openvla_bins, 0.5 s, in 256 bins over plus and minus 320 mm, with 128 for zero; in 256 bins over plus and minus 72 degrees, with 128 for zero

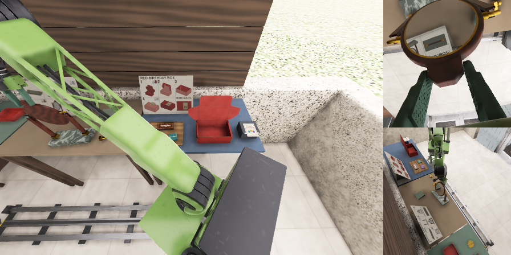R -844 -115 654, 3 79 61, 99 -11 10, 45. Base. Camera 758, 0 -65 -76

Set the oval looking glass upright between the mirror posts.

128 130 130 128 128 128 89 128 128 128
